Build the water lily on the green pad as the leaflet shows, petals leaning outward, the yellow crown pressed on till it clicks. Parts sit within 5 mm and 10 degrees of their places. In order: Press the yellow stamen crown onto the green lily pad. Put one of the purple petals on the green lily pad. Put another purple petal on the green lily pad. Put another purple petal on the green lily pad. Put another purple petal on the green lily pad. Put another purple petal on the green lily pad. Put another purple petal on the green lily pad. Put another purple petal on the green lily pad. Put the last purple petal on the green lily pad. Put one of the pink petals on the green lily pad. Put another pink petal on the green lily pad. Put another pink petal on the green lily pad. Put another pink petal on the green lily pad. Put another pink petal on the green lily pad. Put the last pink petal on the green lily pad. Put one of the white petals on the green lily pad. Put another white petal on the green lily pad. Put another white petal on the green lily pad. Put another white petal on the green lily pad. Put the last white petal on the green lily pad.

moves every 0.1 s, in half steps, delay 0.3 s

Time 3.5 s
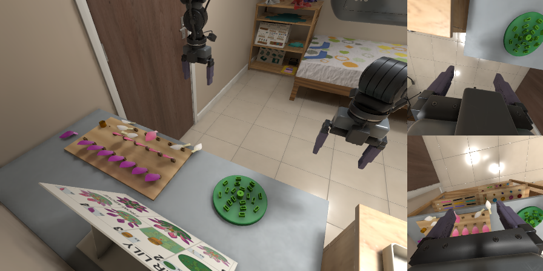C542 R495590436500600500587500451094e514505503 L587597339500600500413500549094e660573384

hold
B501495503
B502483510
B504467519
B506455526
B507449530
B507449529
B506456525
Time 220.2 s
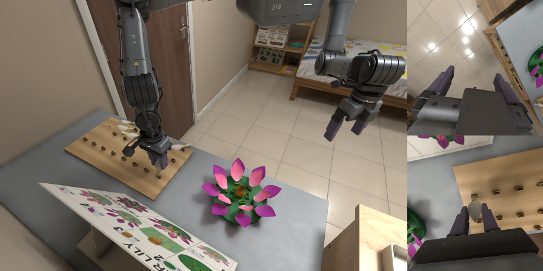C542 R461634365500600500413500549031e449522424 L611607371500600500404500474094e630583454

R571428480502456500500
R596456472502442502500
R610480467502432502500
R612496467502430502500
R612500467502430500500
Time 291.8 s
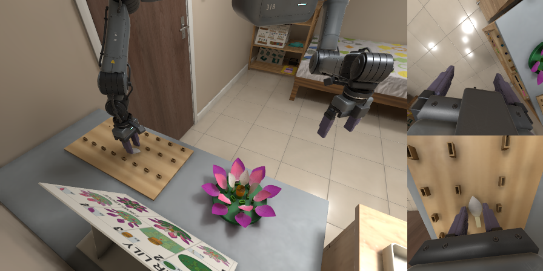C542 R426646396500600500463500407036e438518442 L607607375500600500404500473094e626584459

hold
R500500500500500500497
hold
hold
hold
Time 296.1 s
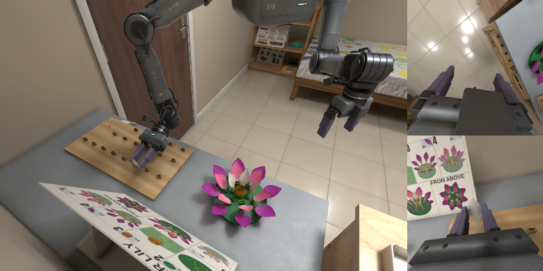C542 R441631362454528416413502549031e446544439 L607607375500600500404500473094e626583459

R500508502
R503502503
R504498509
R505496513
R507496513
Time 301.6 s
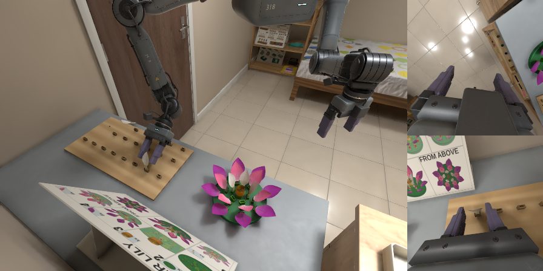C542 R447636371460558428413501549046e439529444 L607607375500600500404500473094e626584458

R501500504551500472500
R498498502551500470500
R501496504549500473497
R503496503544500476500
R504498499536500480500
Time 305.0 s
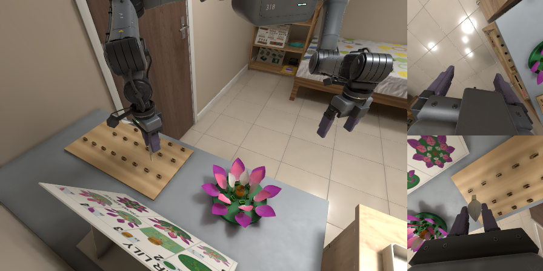C542 R461614366500600499439501579031e441522435 L607607376500600500404500473094e626584458

R603500446500584500500e554504429
R603502446500584500500e560496427
R601500447500586500500e564490430
R601500447500586498500e571486431
R601500447500586498500e577480434
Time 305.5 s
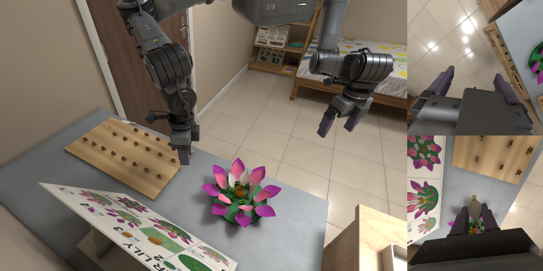C542 R489613352501600499514501599031e454529416 L607607376500600500404500473094e626584458

R599502449500586498500e584476436
R597510450500584498500e590482443
R592522451498578500500e596504452 L500500500
R570538464498560500500
R547552479500540498500
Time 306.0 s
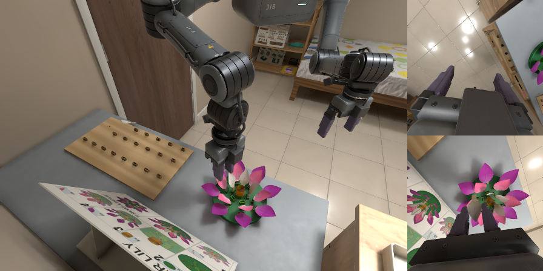C542 R517614337501600499582500557031e475525398 L607607375500600500404500473094e626584458

R520552489500520498500
R507540496500506500500
R502524498
R502512500
R500506500
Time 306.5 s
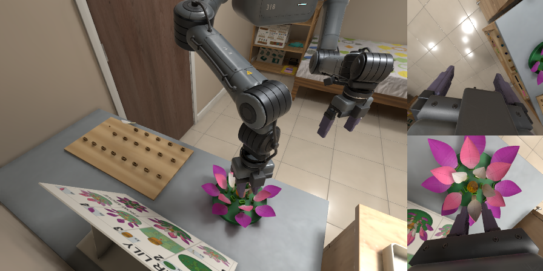C542 R531625330501600498598500520031e495530390 L607607376500600500404500473094e626584458

hold
hold
hold
R498506500496502499500
R498512500
R498516502
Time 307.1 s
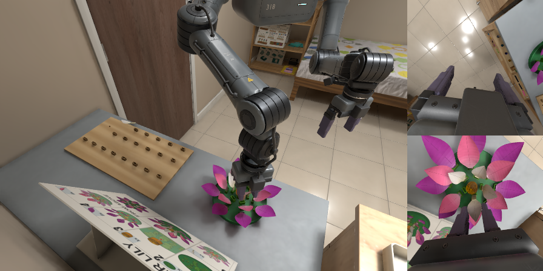C542 R531628330500600498598500520031e497532390 L607607375500600500404500473094e626584458

R502516502498500500500
R502518500
R500516500
R500510500
hold
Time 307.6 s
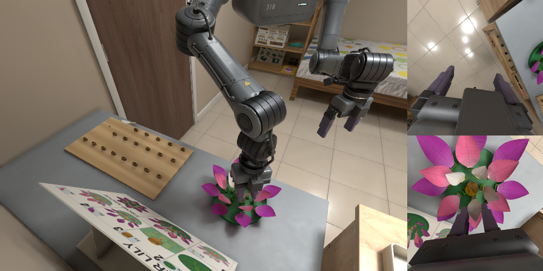C542 R531631330501600496598500519031e495534391 L607607375500600500404500473094e626584458

hold
hold
R500500500500500500504
hold
hold
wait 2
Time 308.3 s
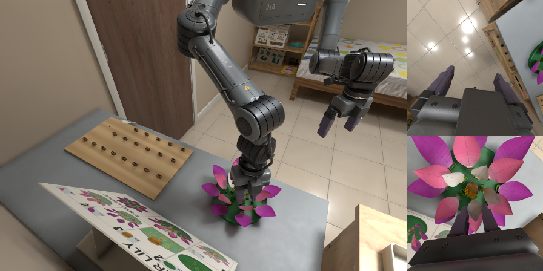C542 R531633330501600496598500519031e496535391 L607607375500600500404500473094e626584458

hold
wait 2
R500486500
R500470502
R498458500
R500456500
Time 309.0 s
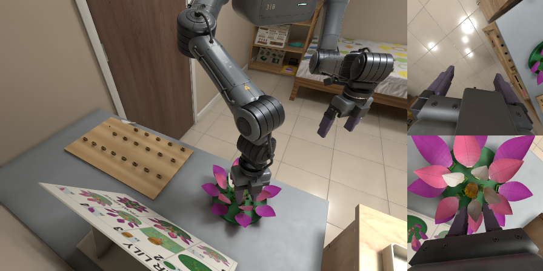C542 R531633331501600496598500519035e496535391 L607607375500600500404500473094e626584458

R500464502
R500474502
R500486500
R500496500
hold
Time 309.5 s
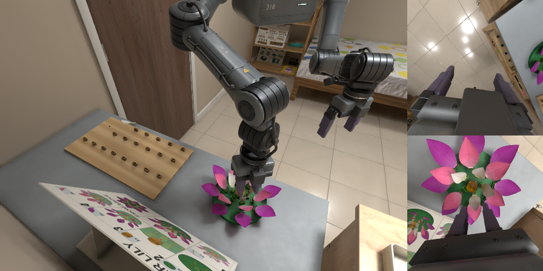C542 R531623331501600495598500519035e492530391 L607607375500600500404500473094e626584458

hold
R498500500
R500490500e502484498 L500490500e498492500
R500476500e502468498 L500476500e498476500
R502460498e502460500 L500460498e500462500
R500450498e498456500 L500450500e500456498
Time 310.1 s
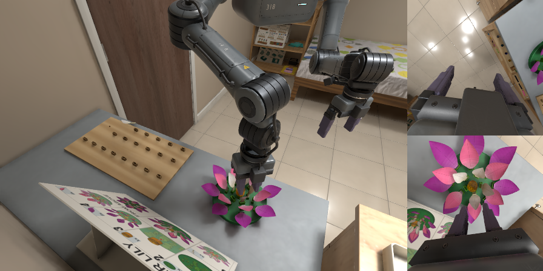C542 R531621331501600496598500519035e492530391 L607607375500600500404500473094e626584458

R500450500e498454500 L500450500e500456498
R500454500e500456500 L500454500e500458498
R500460500e500460500 L500460500e500460500
R500462500e500462500 L500462500e500460502
R498468500e502464500 L500468500e501460504
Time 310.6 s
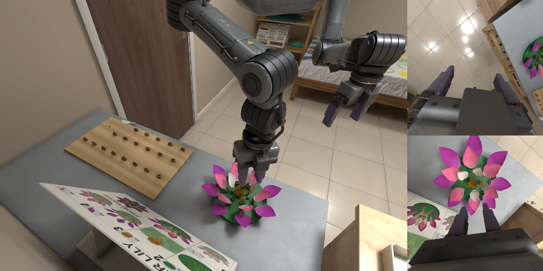C542 R531609331501600496598500519035e491519391 L607595375500600500404500473094e625574458

R500482500e504474499 L500482500e501472504
hold
hold
hold
hold
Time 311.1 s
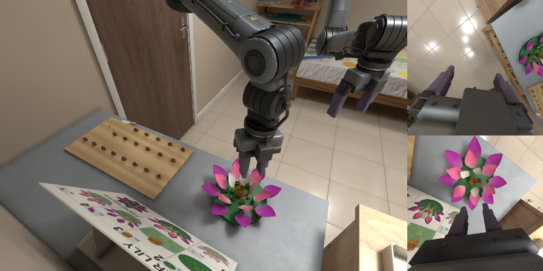C542 R531602331501600496598500519035e492509391 L607587375500600500404500473094e626564458

hold
B497497500
B491491500
B483482500
B474474499
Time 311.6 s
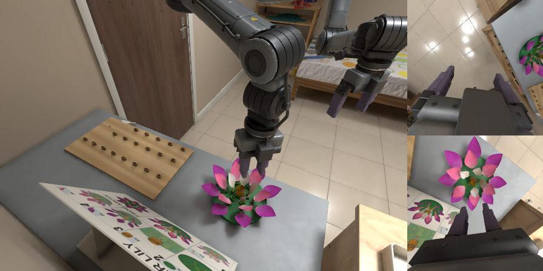C542 R531602331501600496598500519035e492509391 L607587375500600500404500473094e626564458

R495500503 B467466499
B462461500
B458457500
B456455499
B455455499
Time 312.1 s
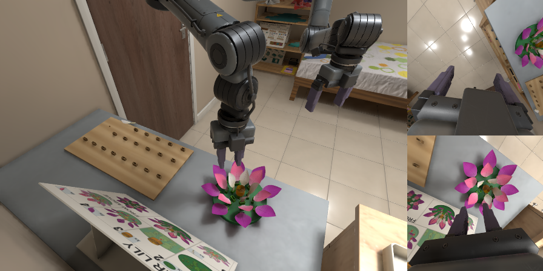C542 R515602340501600496598500519035e478509398 L591587384500600500404500473094e612564466

B457457499
B461461499
B467465500
B473472500
L503498497 B480480500
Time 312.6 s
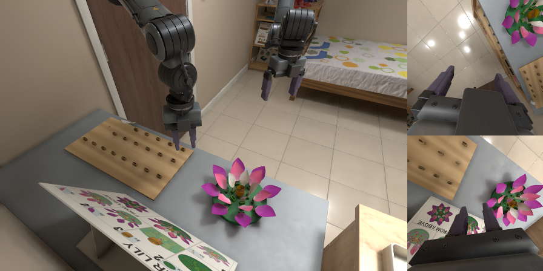C542 R484602357501600496598500518035e448509415 L560587401500600500404500474094e582564482

B489489500
hold
hold
hold
hold
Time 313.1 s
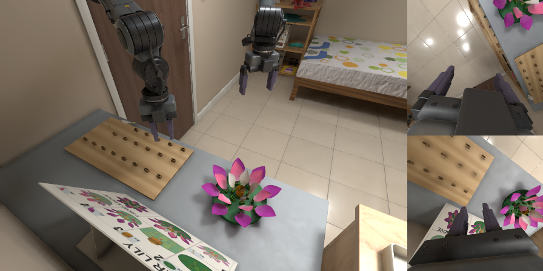C542 R470602365501600496598500518035e431509424 L546587409500600500404500474094e565564491

hold
hold
R492506512498484502497
R483512524497466503500
R474518539497446505500
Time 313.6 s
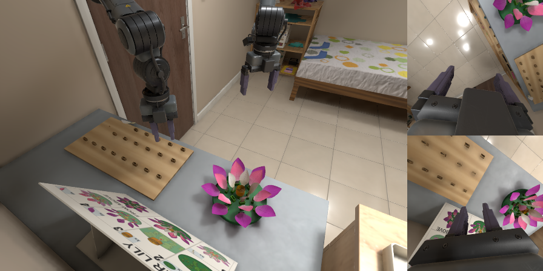C542 R470602364501600496598500518035e431509424 L547587408500600500404500473094e565564491

R468522548497430507500
R464526557496422509497
R458526561496416511500
R459528562496414511497e445486531
R460528560497414513500
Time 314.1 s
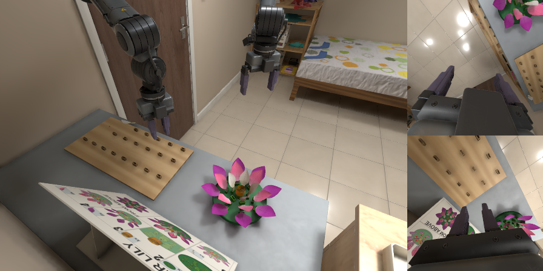C542 R464606373499600492579506561029e422509428 L547587408500600500404500474094e565564491

R460526560499414515497
R460526560499414515500
R460528560499414515497
R458528561500414516500
R458526561500414518500e464492533
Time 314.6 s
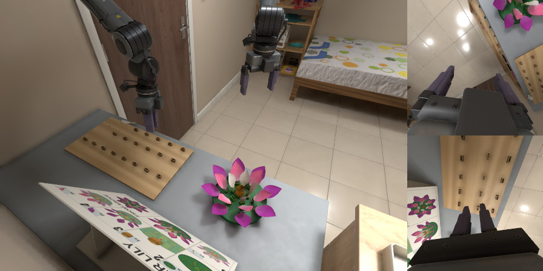C542 R453613390495599487509514599023e407506437 L547587408500600500404500473094e565564491

R460526560500416518500e466490532
R460526560502416520500e470494531
R459528562502414520500e467498538
R461528562503414522500e468502540
R459528562503416524500e469508544
